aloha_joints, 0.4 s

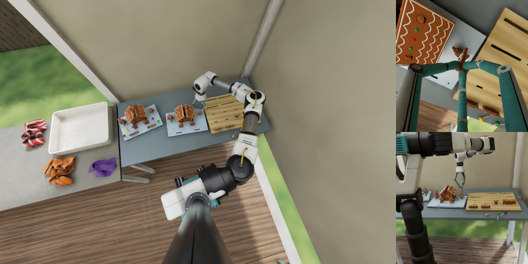R joints 79 49 -96 73 -92 75 -52, 588 -296 133, -2 1 -100, -24 -97 -1, 2, tips 0 -10 199, 6 4 197, -4 4 197. Torso joints 526. Base. Camera 28 -33 1187, 33 -14 -93, -40 -92 0
[1.384, 0.849, -1.676, 1.270, -1.604, 1.308, -0.901, 0.01, 0.000, -0.010, 0.199, 0.006, 0.004, 0.197, -0.004, 0.004, 0.197, 0.526, 0.000, 0.000, 0.000]

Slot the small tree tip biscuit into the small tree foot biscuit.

[1.332, 0.826, -1.682, 1.228, -1.618, 1.254, -0.915, 0.09, 0.000, 0.013, 0.189, -0.003, -0.014, 0.190, 0.002, -0.014, 0.191, 0.526, 0.000, 0.000, 0.000]
